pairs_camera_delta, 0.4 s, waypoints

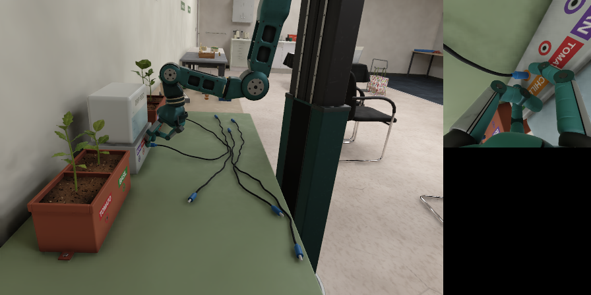R -226 -17 1056, -55 76 34, -83 -54 -14, 42, tips 0 29 107, 26 15 154, -24 14 153. Base. Camera 434, 5 -93 -37

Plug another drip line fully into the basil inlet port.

position x=+40 y=-3 z=-37 rotation rx=+0.5 ry=-10.5 rz=+0.8 grip=-2 thumb thumb_x=+0 thumb_y=+0 thumb_z=-1 index index_x=-3 index_y=-2 index_z=-1 middle middle_x=+0 middle_y=+0 middle_z=+0 | base forward=+0 left=+0 turn_left=+0.0
